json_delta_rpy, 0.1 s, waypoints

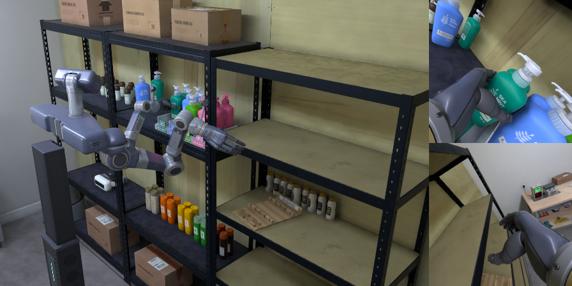R 462 -551 487, 83 -28 -48, -32 -95 0, 77, tips 15 0 124, 21 93 125, 4 92 126, -13 93 122, -27 93 108. L 705 164 441, 85 -46 -25, -48 -88 0, 96, tips 12 4 125, 22 -113 121, 4 -115 124, -14 -114 119, -30 -107 101. Base. Camera -725 -1716 1139, 63 69 -37, 74 -67 0

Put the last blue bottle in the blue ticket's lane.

{"right": {"position": {"x": 0.0, "y": 0.6, "z": 0.2}, "rotation": {"roll": 0.2, "pitch": -0.4, "yaw": 0.3}, "thumb": {"thumb_x": 0.3, "thumb_y": -0.1, "thumb_z": 0.1}, "index": {"index_x": 0.0, "index_y": 0.6, "index_z": 0.0}, "middle": {"middle_x": 0.0, "middle_y": 0.9, "middle_z": 0.0}, "ring": {"ring_x": 0.0, "ring_y": 1.4, "ring_z": -0.1}, "little": {"little_x": -0.3, "little_y": 1.4, "little_z": -0.2}}, "left": {"position": {"x": -0.2, "y": -0.9, "z": 0.8}, "index": {"index_x": 0.3, "index_y": -0.4, "index_z": 0.0}, "middle": {"middle_x": 0.1, "middle_y": -0.1, "middle_z": 0.0}, "ring": {"ring_x": 0.1, "ring_y": -0.1, "ring_z": -0.1}, "little": {"little_x": -0.3, "little_y": -0.6, "little_z": -0.5}}, "base": {"forward": 0.1, "left": -0.3, "turn_left": 0.0}}
